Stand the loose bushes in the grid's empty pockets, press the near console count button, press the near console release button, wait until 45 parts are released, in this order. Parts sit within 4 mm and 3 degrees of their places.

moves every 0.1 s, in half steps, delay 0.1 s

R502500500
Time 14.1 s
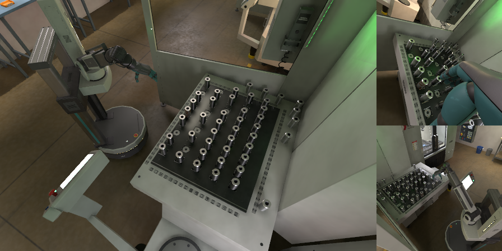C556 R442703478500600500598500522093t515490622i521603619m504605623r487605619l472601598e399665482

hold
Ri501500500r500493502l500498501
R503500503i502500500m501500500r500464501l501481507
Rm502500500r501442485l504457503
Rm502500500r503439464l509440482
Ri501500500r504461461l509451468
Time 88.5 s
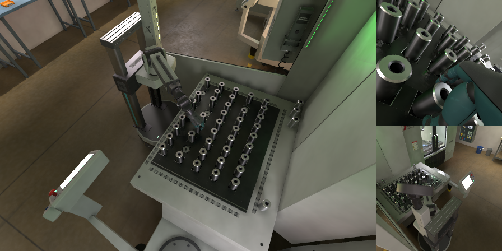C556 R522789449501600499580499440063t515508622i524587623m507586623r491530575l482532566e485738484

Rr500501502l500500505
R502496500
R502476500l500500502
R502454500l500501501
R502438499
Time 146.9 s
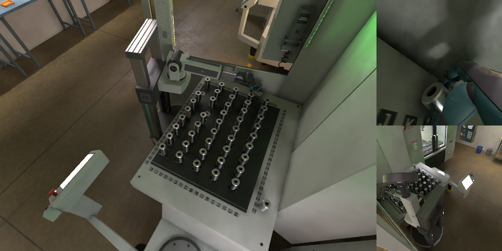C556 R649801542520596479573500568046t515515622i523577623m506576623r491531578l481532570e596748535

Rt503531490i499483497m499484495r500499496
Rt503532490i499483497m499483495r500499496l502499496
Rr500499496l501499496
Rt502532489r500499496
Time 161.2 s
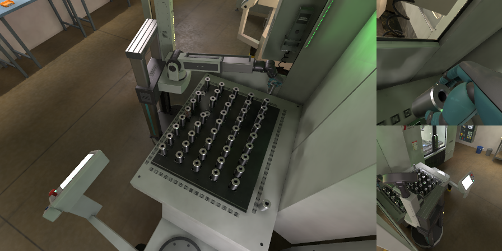C556 R668759519500600500599500514040t515517622i524573623m506572623r492528565l483531557e617712517

hold
R500494500
B499494497
B496484491
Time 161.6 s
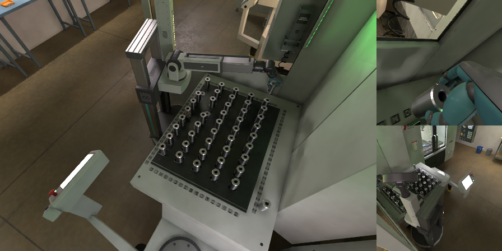C556 R668760518500600500599500514040t515517622i524573623m506572623r492528565l483531557e617712517

B493472483
B491462476
B489454471
Rt503534488i498482496r500501498 B486446467
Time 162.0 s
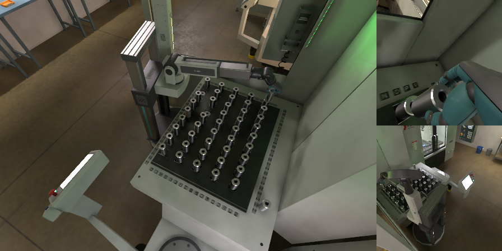C556 R659760495500600500600500508040t516517622i524573623m506573623r492528565l483531557e610713500

B485442464
B484439462
B484439462
B484442464
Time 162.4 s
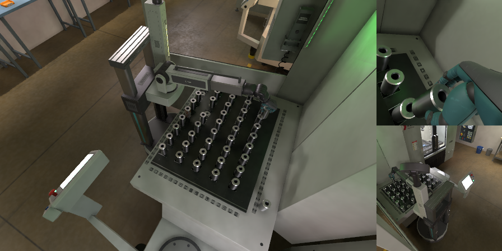C556 R638760453500600500600500497040t515517622i524573623m506573623r492529564l483531557e591713465

B486447467
B488453471
B491462477
B493473484
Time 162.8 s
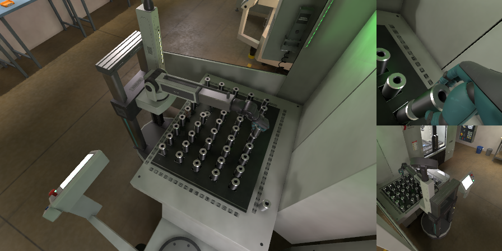C556 R616760419500600501599500488040t515517622i524573623m506573623r492529564l483531557e569713433

B496484490
B499492495
B502489493
B505478486
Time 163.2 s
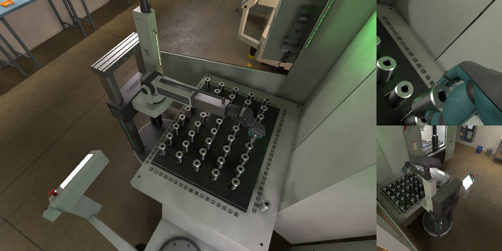C556 R610759410500600500599500485040t515517622i524573623m506573623r492529564l483531557e561713423

B507465478
B508455472
B510446467
B511441463
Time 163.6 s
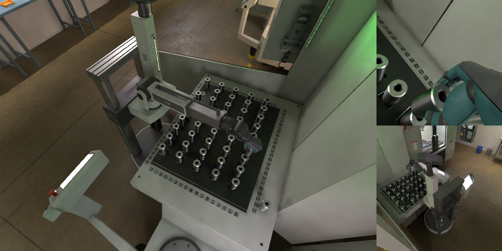C556 R597760381500600500598500478040t516517622i524573623m506573623r492529564l483531557e551713402

B511437460
B511436459
B511438461
B510444465
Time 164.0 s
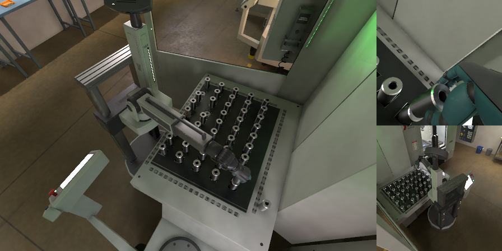C556 R572760338500600500594500467040t516517622i524573623m506573623r492529564l483531557e529713364

B508452470
B507462476
B505474483
B503487492
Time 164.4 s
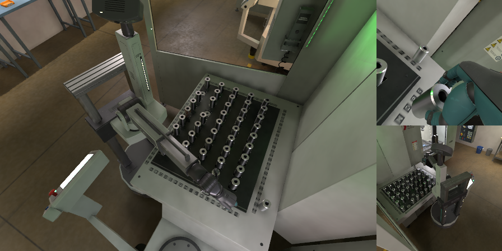C556 R551760309500600501591500459040t515517622i524573623m506573623r492529564l483531557e508713337

Rt505534488
hold
hold
hold
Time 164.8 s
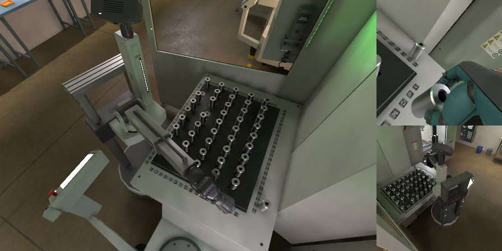C556 R549760307500600500591500459040t517517622i524573623m506572623r492529564l483531557e505713332

R503492531500498500500
R509492568500494500500
R512492599500492500500
R512492608500492500500
